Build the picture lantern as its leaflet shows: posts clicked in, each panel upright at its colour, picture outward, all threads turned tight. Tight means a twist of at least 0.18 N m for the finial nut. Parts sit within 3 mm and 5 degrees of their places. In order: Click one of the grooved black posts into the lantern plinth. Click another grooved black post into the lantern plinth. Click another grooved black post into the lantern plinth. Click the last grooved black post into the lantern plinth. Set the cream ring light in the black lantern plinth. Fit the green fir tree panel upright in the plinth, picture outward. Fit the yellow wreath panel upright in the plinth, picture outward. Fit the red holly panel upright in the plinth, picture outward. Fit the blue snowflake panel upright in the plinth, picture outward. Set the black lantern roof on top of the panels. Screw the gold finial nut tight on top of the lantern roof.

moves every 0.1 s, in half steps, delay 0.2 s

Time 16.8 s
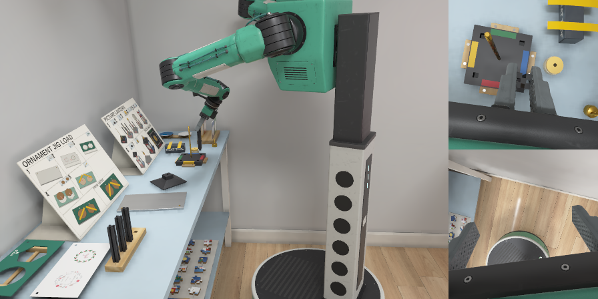C519 R616542744485594532596506528110e533484718 L464620677446584506512500599015e456541595

L501498496
hold
hold
hold
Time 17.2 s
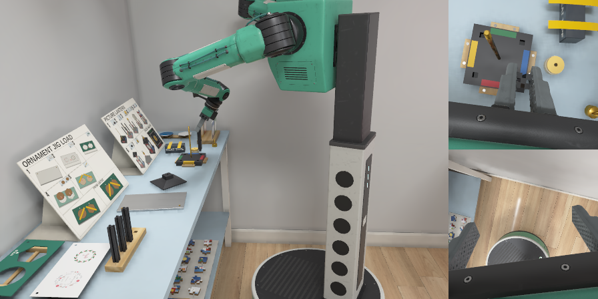C519 R616542744485594532596506528110e533484718 L464620677446584506512500599015e456541595

L499498496
L498500494
hold
hold
hold
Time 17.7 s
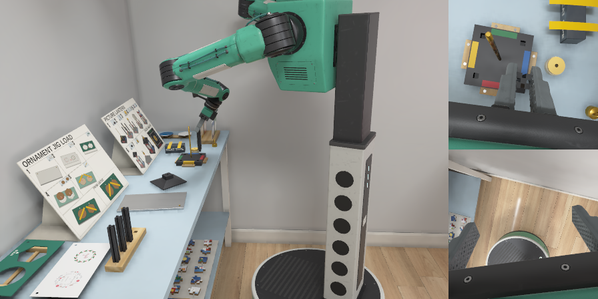C519 R616542744485594532596506528110e533484718 L464621677446584506512500599015e456541594

L503506497
L505512496500502500500
L505512496
L506510498
L503508497
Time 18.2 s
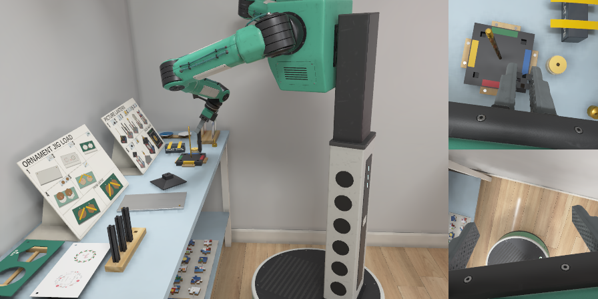C519 R616542744485594532596506528110e533484718 L464622677446584507513501599015e456543594

L501506497
L501506497
L501508497
L499508498
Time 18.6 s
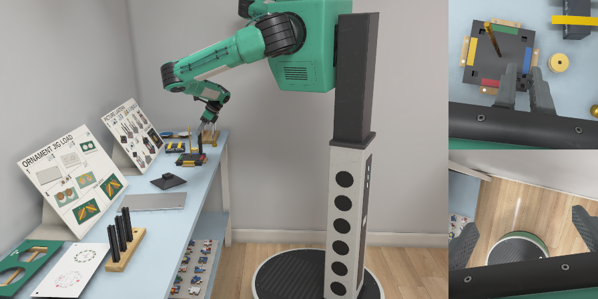C519 R616542744485594532596506528110e533484718 L465625677446584507513500599015e457544595

hold
L501500497
hold
hold
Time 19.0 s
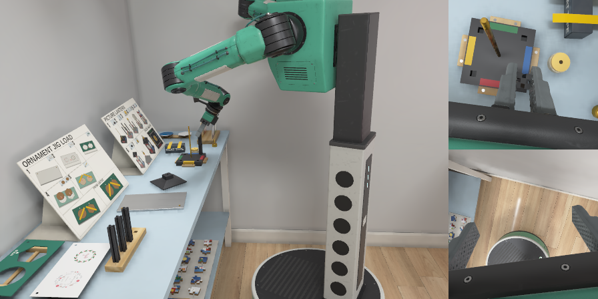C519 R616542744485594532596506528110e533484718 L465626677446584507513500599015e457545595

hold
L501502497
L501508496
L501514496
L501520496
L499524496
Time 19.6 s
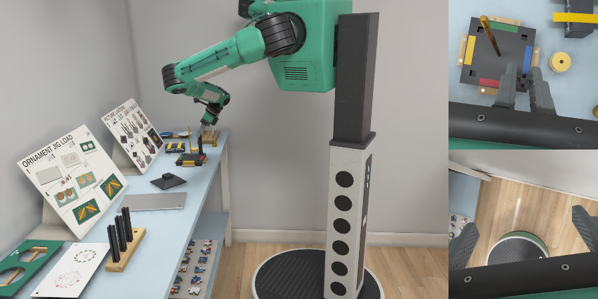C519 R616542744485594532596506528110e533484718 L465627677446584507513500599015e457545595

L501526496
hold
L501528496
hold
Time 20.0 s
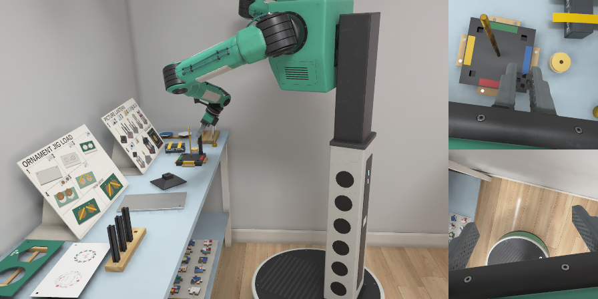C519 R617542744485594532596506528110e533484718 L465627677445583507513500599015e458546595

L501526496
L501524496
L501512496
L501498496
L501492496
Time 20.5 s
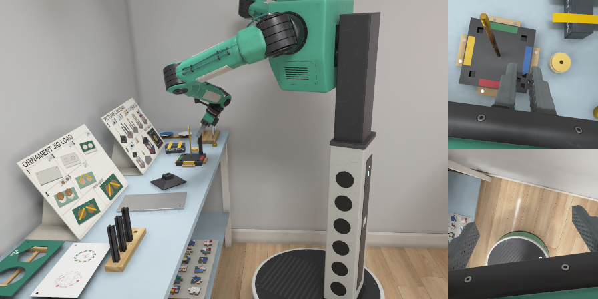C519 R616542744485594532596506528110e532484718 L465627677445583507513500599015e458546595

L501486497
L503488497
hold
L503496497500500500500
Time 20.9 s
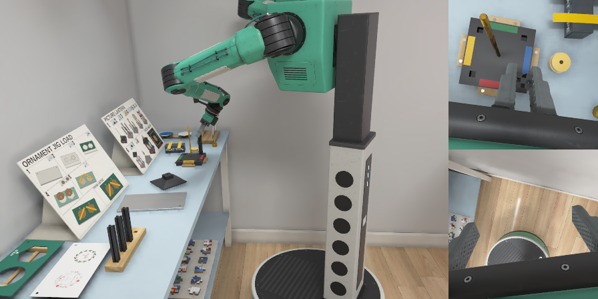C519 R616542744485594532596506528110e533484718 L464626677446584507513500599015e457545594

hold
L501498497
L501502497
L503508495500500500515
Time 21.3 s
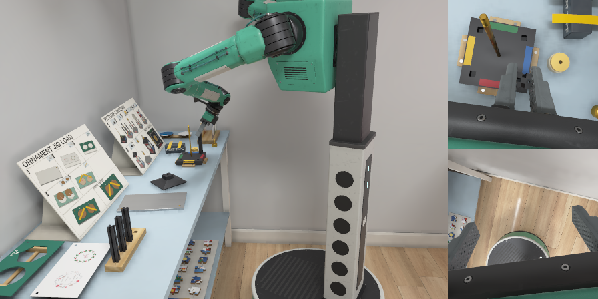C519 R616542744485594532596506528110e533484718 L464626677446584507513500599015e457545594

hold
L501500497
hold
hold
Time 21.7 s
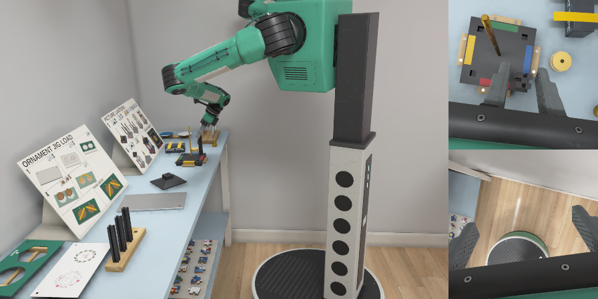C519 R616542744485594532596506528110e533484718 L465627677446584507513500599030e457546594

hold
L501476497
L501450496e489472497
L498430486500498500500e480458489
L496418474500496500503e474452477
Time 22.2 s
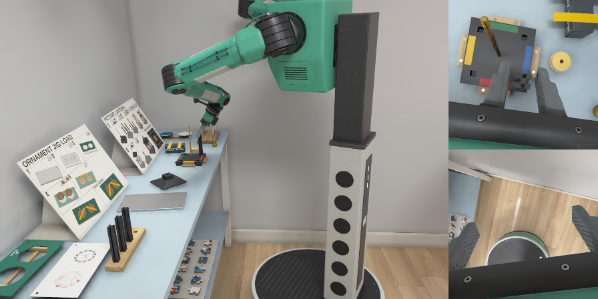C519 R616542744485594532596506528110e533484718 L465624677446584507513500599030e456543594

L491420450500490500500
L483430426500484500500
L478446410500478500500
L476456403500474500505
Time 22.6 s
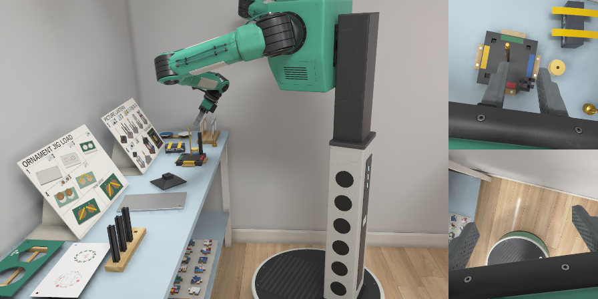C519 R616542744485594532596506528110e533484718 L463607669446584504508500600033e450533585

L476464396498474501500
L478470396499474503503
L478474394499472503500
L478478394498472501503e488482416
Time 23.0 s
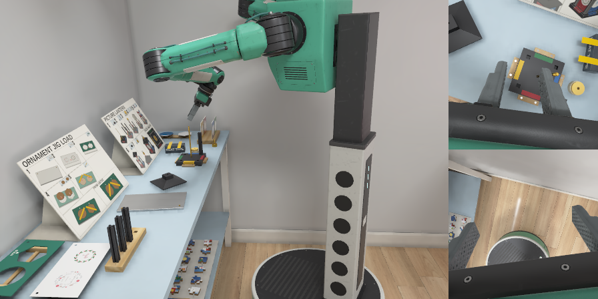C519 R616542744485594532596506528110e533484718 L458597648446584495490500599041e445529568

L477480392500474500500
L477482392498474501500
L477484392498472501500
L477484392499472503500
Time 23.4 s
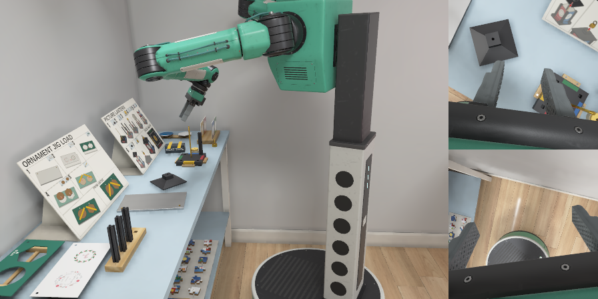C519 R616542744485594532596506528110e533484718 L453593627447583485473500596044e443527553

L479486393499474503500
L480488395498474501500
L480490395498474501500
L480492395500474500500e531480411
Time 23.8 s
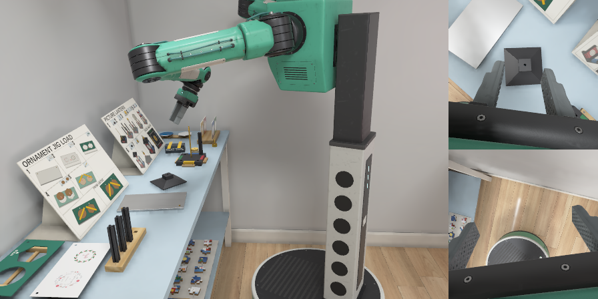C519 R616542744485594532596506528110e533484718 L447589601451583473452500587044e447524526

L478494396500474500500
L480494395498474501500
L480496395498474501500
L480496395498474501500
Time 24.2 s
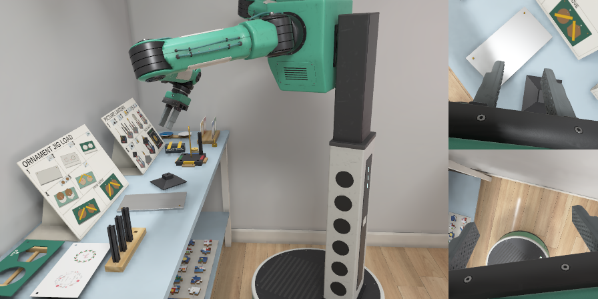C519 R616542744485594532596506528110e533484718 L442588577457583463435500576044e455520505

L480498395499474503500
L481500397499474503500
L483502397498474501500
L483502397498476501500
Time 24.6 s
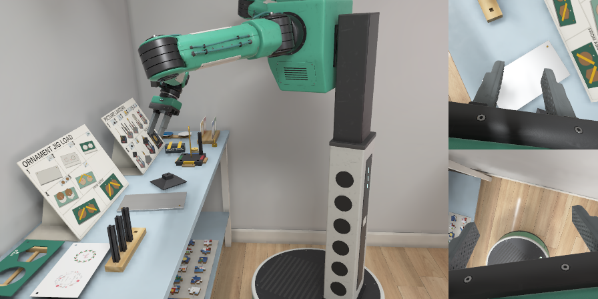C519 R616542744485594532596506528110e533484718 L436588554465582455421500561044e468517488

L481504397500474500500
L481506399500474500500
L483508398498474501500
L481512399498476501500
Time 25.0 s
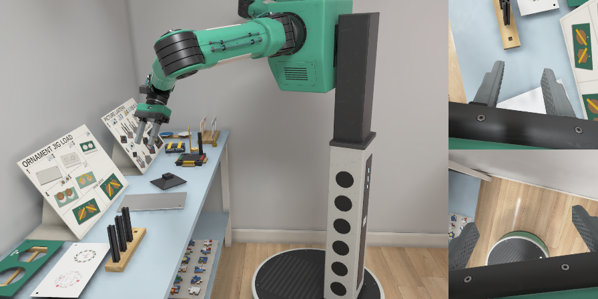C519 R616542744485594532596506528110e533484718 L432589533473582449412500547044e477515478

L481520399499474503500
L485526404499474503500
L485536410498478501500
L485550419498482501500
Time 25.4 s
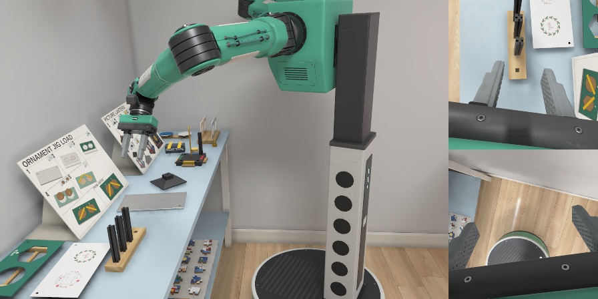C519 R616542744485594532596506528110e533484718 L427593508485581444403500526044e488512470

L490560440500488500500
L495562464501494502500
L500556485
L501546497
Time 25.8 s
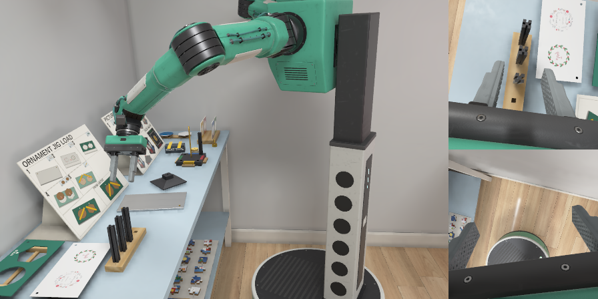C519 R616542744485594532596506528110e533484718 L424604493492581442401501514044e488512470

L503530501500500500500
L505516503
L503506501
hold
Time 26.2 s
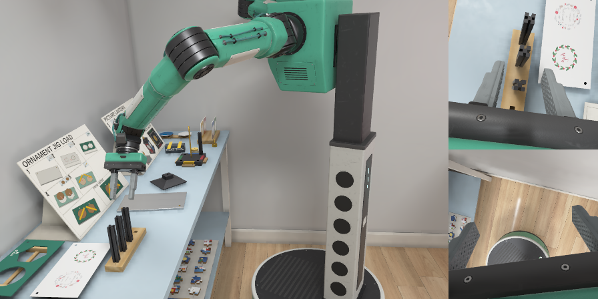C519 R616542744485594532596506528110e533484718 L424615491492581442401500513044e484514473

L503496501
hold
hold
hold
L503496503
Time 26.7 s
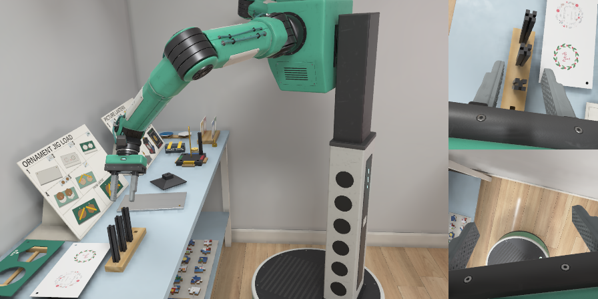C519 R616542744485594532596506528110e533484718 L424616491492581442401500513044e484515473

L506496505
hold
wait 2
L500518500500500500490
L501538502500500500488
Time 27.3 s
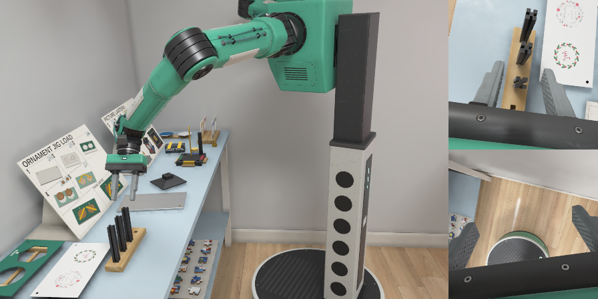C519 R616542744485594532596506528110e533484718 L424616491492581442401500513044e484515473

L501544502
L501538502
L503526501
R504500501 L504514501
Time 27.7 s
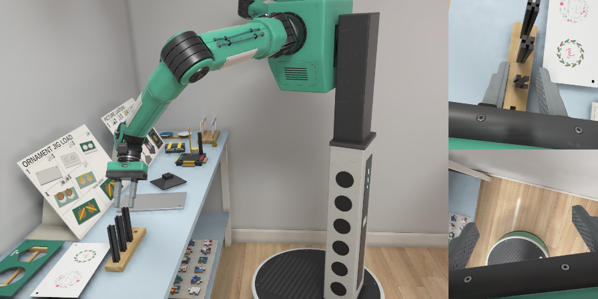C519 R616542744485594532596506528110e533484718 L423624492493581442401500513032e479518477

L504506501
hold
hold
L500496500500500500468
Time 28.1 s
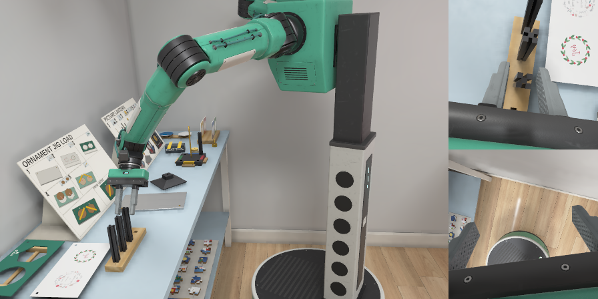C519 R616542744485594532596506528110e533484718 L424627492493581442401500513032e478519477

hold
hold
hold
hold
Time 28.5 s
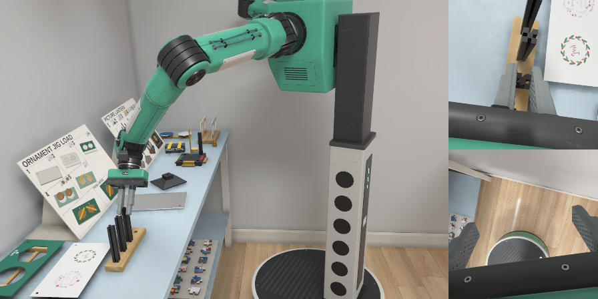C519 R616542744485594532596506528110e533484718 L423627491493581442401501513015e478519478

hold
L504474501
L503446503
L505424515500502500500
L508414531498506501500
L511422555498512501500
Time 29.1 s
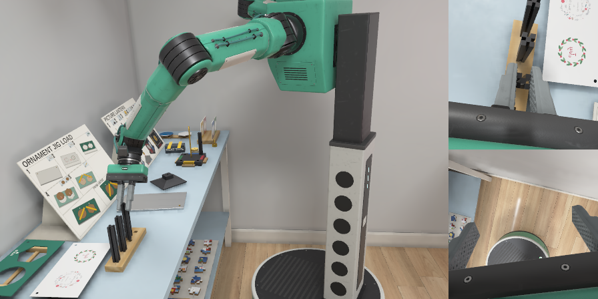C519 R616542744485594532596506528110e533484718 L423622492492581442401500513015e481517475

L510434581500518500500
L511448595500524500500
L511460603500526500500
L512470605500526500500
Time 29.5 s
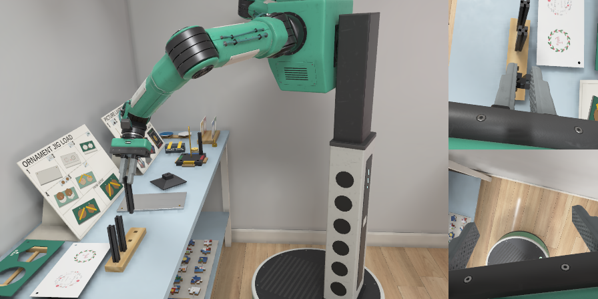C519 R616542744485594532596506528110e533484718 L425605504487581443403500522015e484514473

L512476607500526500500
L515480608500528500500e451518545
L513482609500528500500e447516552
L513484609500526500500e445518559
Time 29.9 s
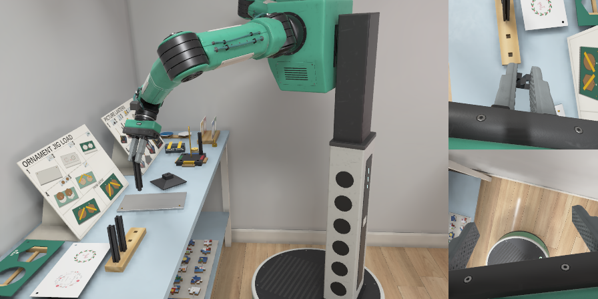C519 R616542744485594532596506528110e532484718 L427598530474581447410500544015e474518481

L515488608500526500500e446520563
L515488608500526500500e446518569
L513490609500526500500
L513490609500528500500
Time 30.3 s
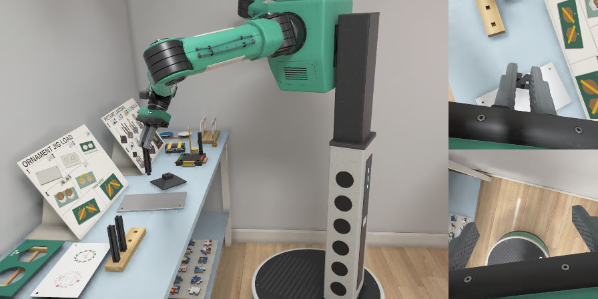C519 R616542744485594532596506528110e533484718 L430595551465581453420500560015e466520490

L513490611500528500500
L513490611500526500500
L515492610500526500500
L515494610502528499500e466508592
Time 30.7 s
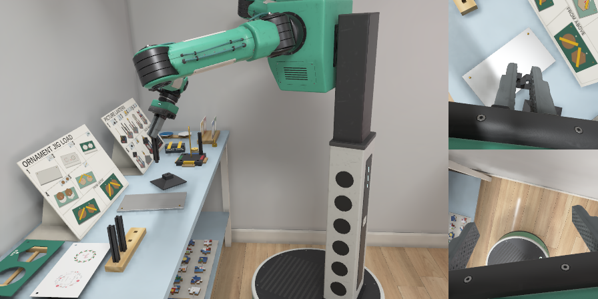C519 R616542744485594532596506528110e533484718 L432593576456581461434501575015e455525507

L513494611503528501500
L513496611501528502500
L515500608500526500500
L515502608502526499500
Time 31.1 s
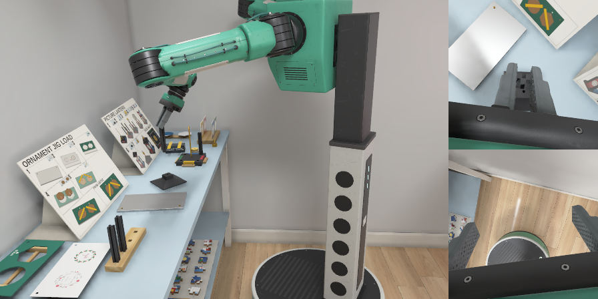C519 R616542744485594532596506528110e533484718 L435592601449581471451500587015e447527527

L515504610502528499500
L515506610500528500500
L515510610500528500500e499504592
L515514608503528501500e504502589
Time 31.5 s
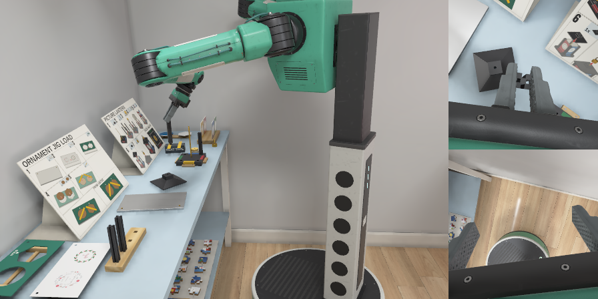C519 R616542744485594532596506528110e533484718 L438593629444581483472501596015e444531553

L514516607503526501500
L514522607502528499500
L514530605500528500500
L514542598500524500500
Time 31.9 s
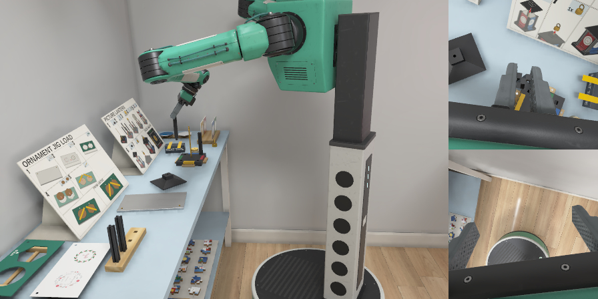C519 R616542744485594532596506528110e533484718 L442597654441581495493501600015e446532572

L513552590502522499500
L510562566502516499500
L507568542503510501500
L503562518
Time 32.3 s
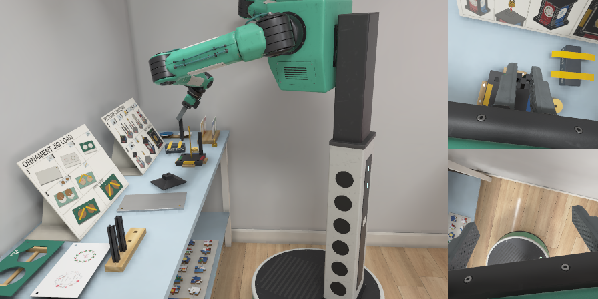C519 R616542744485594532596506528110e533484718 L444606673442581504509501600015e450536585

L501552502
L501536496
L501520496
L501508496
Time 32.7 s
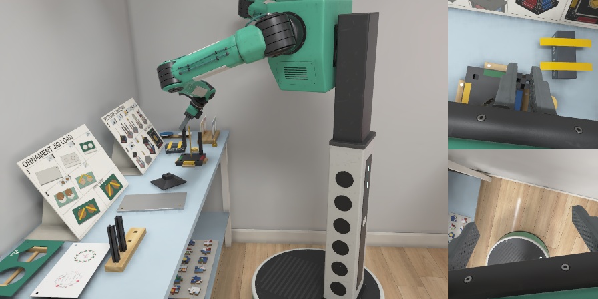C519 R616542744485594532596506528110e533484718 L445619680442581507513500599015e455544590

hold
hold
hold
hold
L498498494
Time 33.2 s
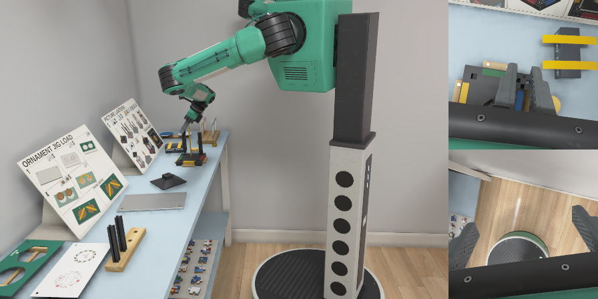C519 R616542744485594532596506528110e533484718 L445622680442581508513500599015e455545590

hold
hold
hold
L499502498
L499508496
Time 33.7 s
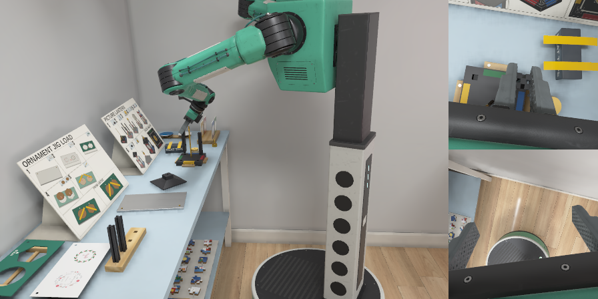C519 R616542744485594532596506528110e533484718 L445622679442581508513500599015e455545590

L501508496
L501504497
L501506497501500497500
L501508497
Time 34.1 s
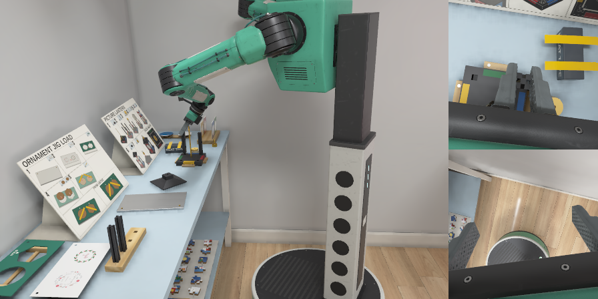C519 R616542744485594532596506528110e533484718 L445624679442581508513500599015e455546590

L499506498500500500500e502498506
L501504497
hold
hold
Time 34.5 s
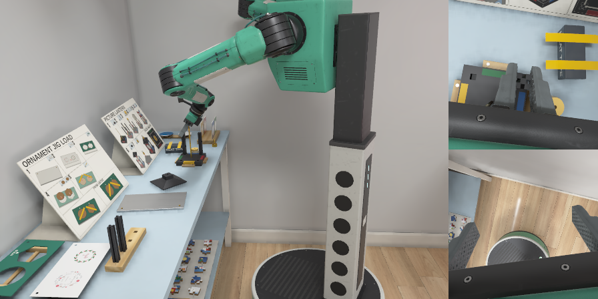C519 R616542744485594532596506528110e533484718 L445626679442581508513500599015e456546590

hold
L501504497
L501510497
L501514497
L499520498
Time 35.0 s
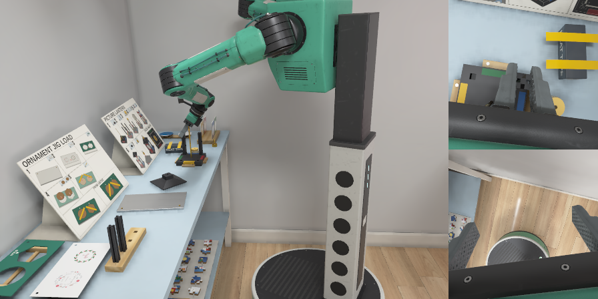C519 R616542744485594532596506528110e533484718 L445627679442581508513500599015e456547591

L499524496
L501526496
hold
hold
